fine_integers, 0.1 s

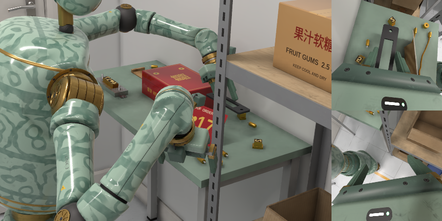R 324 -387 980, 32 43 -84, 80 -60 0, 110. L 641 109 899, 16 -62 -77, -97 -25 0, 47. Base. Camera -57 -1398 1581, 28 87 -40, 95 -30 2
32406,-38744,98014,-24967,-12520,-7327,11000,64125,10876,89902,20712,-16027,7471,4702,0,0,0

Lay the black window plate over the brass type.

32388,-38722,98039,-24972,-12523,-7331,11000,62460,13421,93665,20687,-16023,7426,3706,2,-7,1
